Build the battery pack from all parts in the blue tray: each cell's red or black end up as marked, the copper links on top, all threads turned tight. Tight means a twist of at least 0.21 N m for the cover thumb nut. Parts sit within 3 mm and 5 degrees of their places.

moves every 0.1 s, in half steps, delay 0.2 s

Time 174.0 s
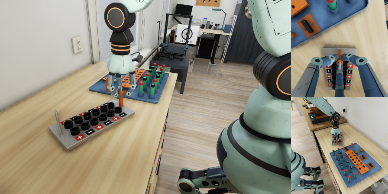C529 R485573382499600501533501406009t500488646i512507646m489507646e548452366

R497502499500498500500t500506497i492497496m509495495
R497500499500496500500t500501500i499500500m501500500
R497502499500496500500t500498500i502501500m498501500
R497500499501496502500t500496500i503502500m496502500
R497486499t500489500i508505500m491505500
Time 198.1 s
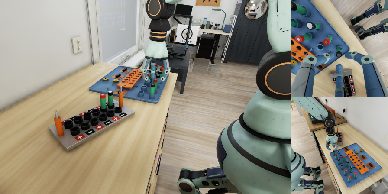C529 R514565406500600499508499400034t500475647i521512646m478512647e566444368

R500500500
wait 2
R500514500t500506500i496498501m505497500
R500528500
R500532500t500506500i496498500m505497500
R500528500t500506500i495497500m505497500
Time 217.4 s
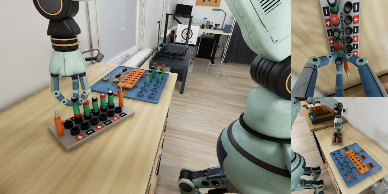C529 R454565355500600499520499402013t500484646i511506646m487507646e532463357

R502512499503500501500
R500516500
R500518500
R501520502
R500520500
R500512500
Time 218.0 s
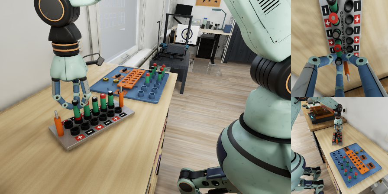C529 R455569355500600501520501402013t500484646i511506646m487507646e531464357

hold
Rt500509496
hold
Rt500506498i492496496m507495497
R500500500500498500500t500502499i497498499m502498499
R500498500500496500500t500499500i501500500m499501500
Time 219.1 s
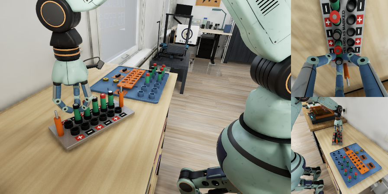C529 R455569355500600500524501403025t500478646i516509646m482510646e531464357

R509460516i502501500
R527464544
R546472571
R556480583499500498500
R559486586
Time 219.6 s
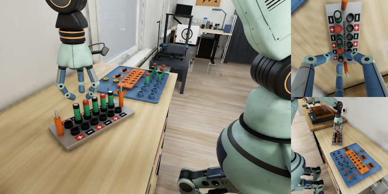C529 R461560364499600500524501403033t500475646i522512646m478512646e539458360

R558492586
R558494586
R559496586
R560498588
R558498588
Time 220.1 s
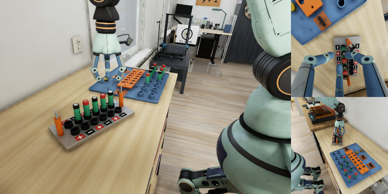C529 R477557388499600500524500403033t500475646i522512646m478512646e550451367

R558500586
R558500586
R558500586
R558504588500500500500
R558508586
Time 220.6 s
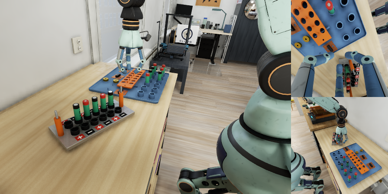C529 R493557412499600500524500403033t500475646i522512646m478512646e557449372

R557512585
R554518581501500497500
R541528560
R522534535
R509526514
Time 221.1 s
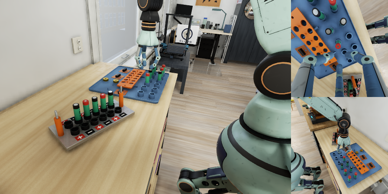C529 R508562433500600499524499403033t500475646i522512646m478512646e558451381

R503516503
hold
R499502498
hold
hold
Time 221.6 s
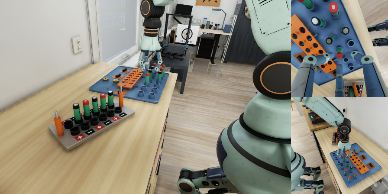C529 R509566435500600500524500403033t500475646i522512646m478512646e556452383

hold
R500514500t500504500i496498500m504498500
R499526498
R499530498t500504500i496498500
R500528500t500504500i496498500m504498500
R500520500t500504500i496498500m504498500
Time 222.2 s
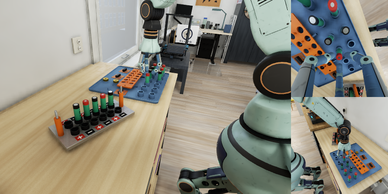C529 R509569435500600500524500403027t500479646i519511646m481511646e555454384

R500508500t500504500i496498500m504498500
R500502500t500504500i496497500m504498500
R500496500t500504500i496497500m504498500
R500480500t500499500i500499500m502499500
R497460497t500504498i494496496m506496497
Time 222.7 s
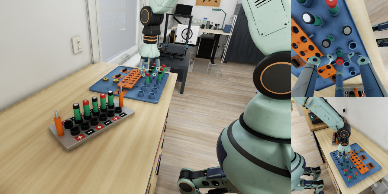C529 R509573435500600500524500403016t500484647i514508647m486508647e554454385

R481446475t500510495i487493492m511493493
R464446447t500514493i483491490m515491490
R451454426
R444466419t500512494
R441474416i485491491m514492492
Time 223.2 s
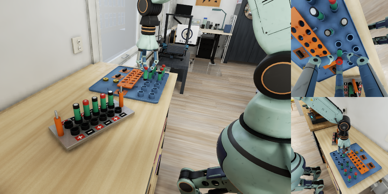C529 R502560425500600500524500403013t500485646i512507646m488507646e557450377

R444480417
R441482416t500510495i487493493m511493493
R441482416t500509496i489494494m510494495
R443482415t500510495i487492493m511493493
R443484415t500509496i489493494m510494494
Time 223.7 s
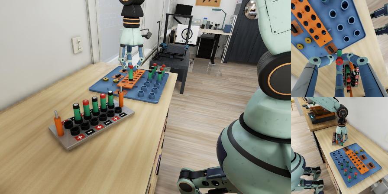C529 R486554401500600500524500403013t500485646i512507646m488507646e555449369

R441484416
R441484416t500510495i487492493m512493493
R441486416t500509496i489493494m510494495
R441486416i490494494m509495495
R441484416i489493494m510494495
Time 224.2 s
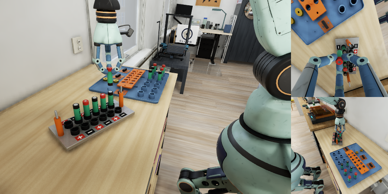C529 R471550380501600500524500403013t500485646i513507646m488507646e548452364

R441486416t500510495i488493493m511494493
R443494415i487492493m512493493
R444508417
R456542435t500512495i486491492m513492493
R469572457t500512494i485491491m514492492
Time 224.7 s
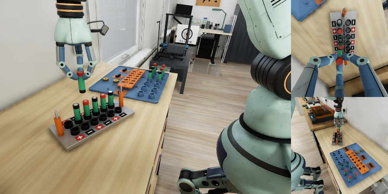C529 R455547357501600500524500403013t500485646i513507646m488507646e536460357

R485574480
R496560495
R500536500
R500518500501500502500t500510495i488492493m512493494
Rt500508496i490493494m509494495
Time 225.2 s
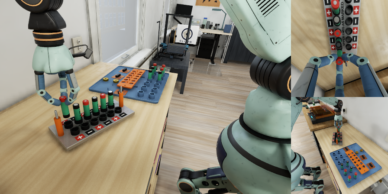C529 R449564349501600500524499403013t500486646i512507646m488507646e528467354

hold
hold
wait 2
R500506500
R501512502
R501516502
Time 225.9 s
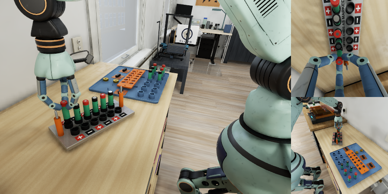C529 R449565349500600500524500403013t500485646i513507646m487507646e528467354

R500518500
R500520500
R500520500
R500512500
hold
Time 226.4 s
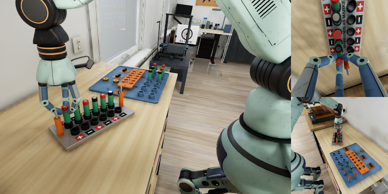C529 R449570349500600500524500403013t500485646i513507646m487507646e527468354

Rt500510495i489492494m511494494
hold
Rt500508497i491494496m508495496
R500500500500502500500t500502499i497498499m503498499
R500500500500504500500t500499500i501500500m499500500
R500500500500504500500t500497500i503501500m497501500
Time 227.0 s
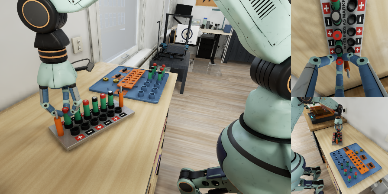C529 R449571349500600500524500403014t500485646i513507647m487507646e527468354

R500498500500504500500t500495500i504502500m496502500
R500486500t500491500i508505500m492505500
R501472502500502500500t500493500i506504500
R504462505
R511460515
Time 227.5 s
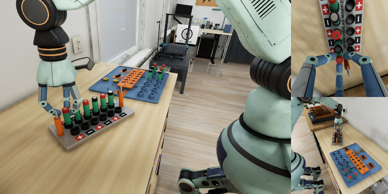C529 R449568349500600500521500402031t500476646i520511647m480511646e528467354

R533466542
R552474569
R565480582
R565488584
R565492582
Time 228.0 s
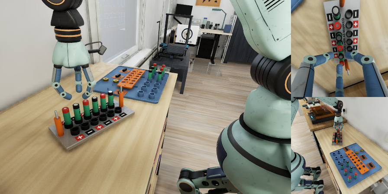C529 R460559363499600500521500402034t500475646i521512647m478513646e538458360

R565494582499502498500
R565496584
R565496582
R565496582
R565498584
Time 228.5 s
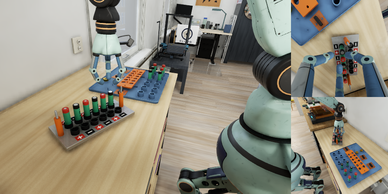C529 R479557388499600499520499402034t500475646i521512647m478513646e550451366

R565500584
R565500584
R565500582502502499500
R565500584
R565502584
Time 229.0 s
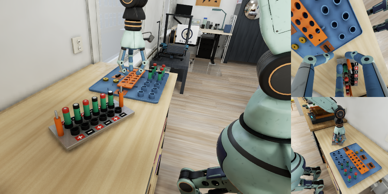C529 R496557408499600499519499402034t500475646i521512647m478513646e559448371

R565502584
R565504584
R563508583
R563512583
R559516578
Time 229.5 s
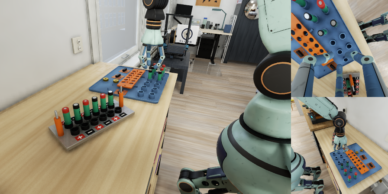C529 R514558432499600500519500402034t500475646i521512647m478513646e562448377

R546526559501502497500
R528534533
R511528515
R501516504
R499506498500500500500
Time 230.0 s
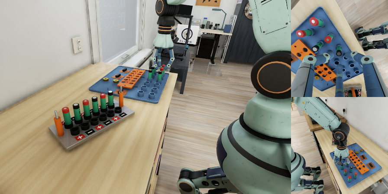C529 R525565445500600500518500402034t500475646i521512647m478513646e561451385

hold
hold
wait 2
R501514502t500504500i496498500m503498500
R501528502
R499532503t500504500i496498500m503498500
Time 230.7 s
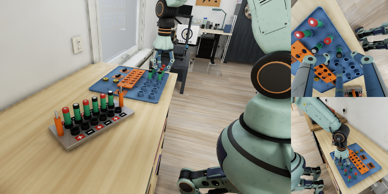C529 R525566445500600500518500402034t500475646i521512647m478513646e561452386

R500528500t500504500i496497500m504498500
R500518500t500504500i496497500
R500506500t500504500i496497500m504498500
Rt500504500i495498500m504498500
R500496500t500504500i495498500m504498500
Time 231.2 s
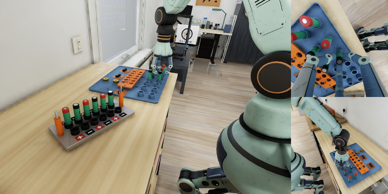C529 R525573445500600500518500402020t500482646i515508647m483510646e559454389

R500478500t500502500i499500499m504498500
R499458496t500502499i495497497m504498498
R486442471500498500500t500507496i489493493m510494494
R469438443t500511494i485491491m513492491
R456446424500496500500t500512494i484491491m514492492
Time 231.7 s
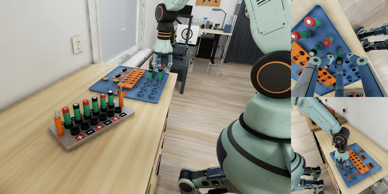C529 R524567444500600500518500402015t500484647i513507647m486508647e561450384

R452460417t500512494m514491492
R451466413500496500500
R450468411498496501500
R449472409498496501500
R449474407498496501500
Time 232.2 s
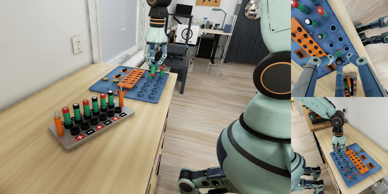C529 R512554422500600501522501402013t500485646i512506646m487508646e566445370

R449474409498496501500
R449474409498496501500
R448478410498496501500
R447482408498494501500
R448498410
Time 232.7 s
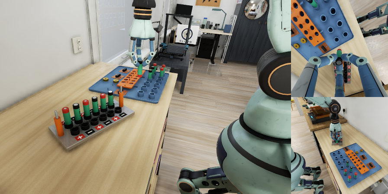C529 R496546394500600501526500403013t500485646i512506646m487508646e567443364

R451520413498496501500
R460550429498496501500
R470576447498496501500
R482580472
R495566491498498501500
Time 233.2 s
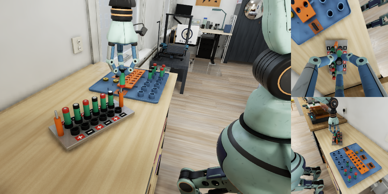C529 R484555373500600500530500405013t500485646i512506646m487508646e557447362

R499540498
R500518500501500502500
R500506500
hold
hold
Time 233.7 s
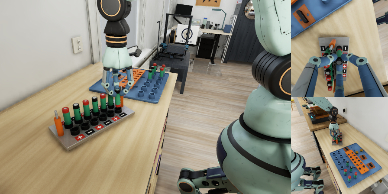C529 R483565372500600500531500405013t500485646i512506646m487508646e552450362

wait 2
R501504502
R501510502
R500516500
R500520500
R500520500
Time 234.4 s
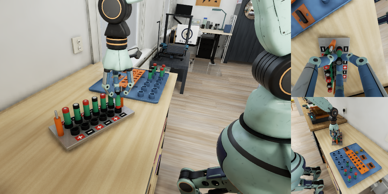C529 R483567372500600500531500405013t500485646i512506646m487508646e551450363

R500520500
R500512500
hold
hold
R500500500500502500500t500509496i488494494m510492494
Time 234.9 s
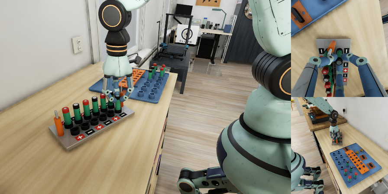C529 R483571372500600500531500405012t500485646i512506646m487508646e549451363

R500500500500504500500t500503498i496498498m504497498
R500500500500504500500t500499500i501500500m499501500
R500498500500504500500t500497500i503502500m497502500
R500486500t500495500i504502500m496502500
R500472500500502500500t500491500i509506500m492504500
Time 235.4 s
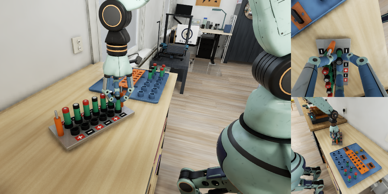C529 R483570372500600500528500404017t500483646i514507646m485509646e549451363

R501458502t500494500i507505500m494503500
R506452511500502500500
R519446538500504500500
R532448565499506498500
R542462583499508498500m500500501
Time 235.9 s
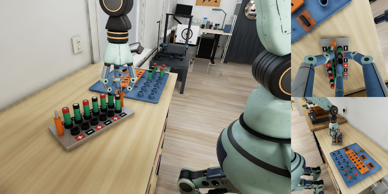C529 R485559376500600500525500403033t500476646i521512646m478512646e556447363

R547478592500508500500
R551490597500508500500
R550496595502508499500
R548500596502508499500
R548504596502508499500
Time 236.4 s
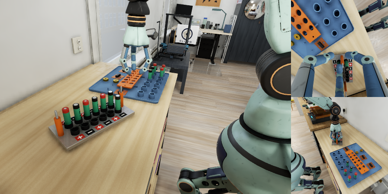C529 R498553401499600499518499402033t500476646i522513646m478513647e564445366

R550506595501508497500
R550508595501508497500
R549508598502508499500
R548508596502508499500
R548510596502508499500
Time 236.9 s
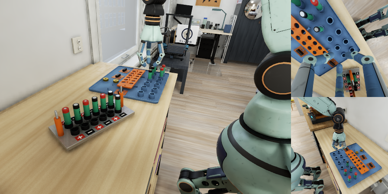C529 R512554428500600499511499401033t500476646i522513646m478512647e564446374

R548512596502508499500
R547518594502508499500
R544526589502508499500
R531536563502506499500
R518544536502504499500
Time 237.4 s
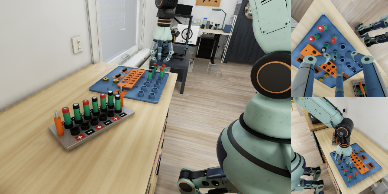C529 R525559453500600499503499400033t500476646i522513646m478512647e562452388

R509534514
R503518503
hold
R497502499500500500500
hold
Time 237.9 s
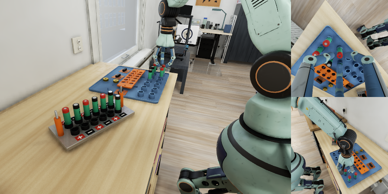C529 R528566458500600500501500400033t500476646i522513646m478512647e561455393

R500500500
hold
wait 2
R500512500t500504501i496498501m505497500
R502522499i496498501
R502526499t500504500i496497500m505497500
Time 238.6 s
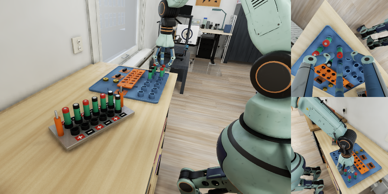C529 R528567458500600500501500400032t500476646i521512647m479512647e560455394

R502522499500502500500t500506500i494496500m505497500
R500514500m505497500
R500506500t500505500i495497500m505497500
R500502500t500506499i494497499m505497499
R500498500t500503499i495498498m504498498
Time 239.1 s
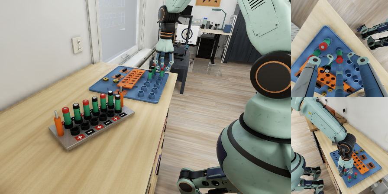C529 R528571458500600500500500400016t500484647i514508648m486508647e559457395

R500480500t500507496i490494494m510494494
R498460494t500511494i485491490m516491490
R486446471t500509496i488493493m513493493
R469442445t500509496
R459452425500502500500
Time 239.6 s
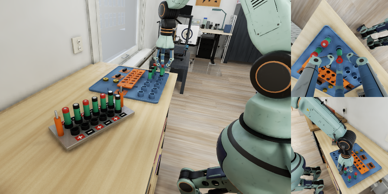C529 R526562454500600500500500400013t500485647i513507647m487507647e561454391

R453462414t500510495i488493493m513493493
R453470412t500511495i486492492m515492492
R450474411500502500500t500512494i484491491m516491490
R449476409t500513493i484491490
R452476410498502501500
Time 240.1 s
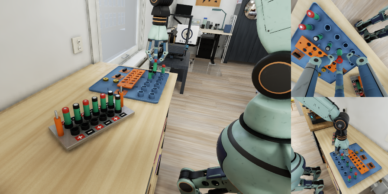C529 R514554433500600501499501400013t500485646i513507647m488507647e564447376

R452478410m517490490
R450478411498502501500
R450480411
R449480409498502501500
R450480411
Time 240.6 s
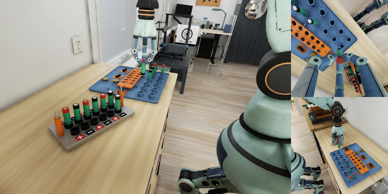C529 R500547408500600501497501400012t500486646i512507647m488507647e566444367

R450480411498502501500
R451484409
R449490409498502501500
R451508413
R452528417498502501500
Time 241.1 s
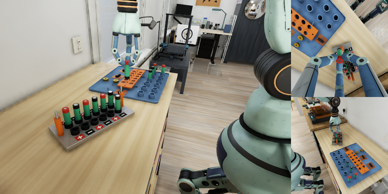C529 R487543383500600500495500400012t500486646i512507647m488507647e563445362

R463556432
R474578454498502501500
R486578475
R495562491
R499540498
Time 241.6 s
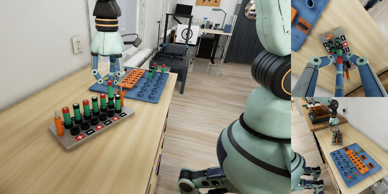C529 R477558367501600500493500400012t500486646i512507647m488507647e551450361

R500518500501500502500
Rt500510495i486493492m514491491
Rt500508496i488494494m512493493
hold
hold
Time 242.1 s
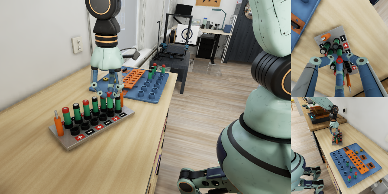C529 R477564367500600500493500400013t500485646i512507647m487507647e549451361

hold
R502506499
R501512497
R501516497
R499520498
R500520500
R500518500
